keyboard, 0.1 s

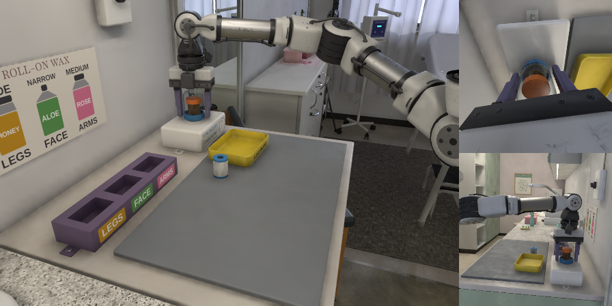R -98 306 892, 0 100 0, 98 0 -20, 66. Base. Camera 385, 0 43 90, 100 0 0

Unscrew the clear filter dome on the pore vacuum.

> e11
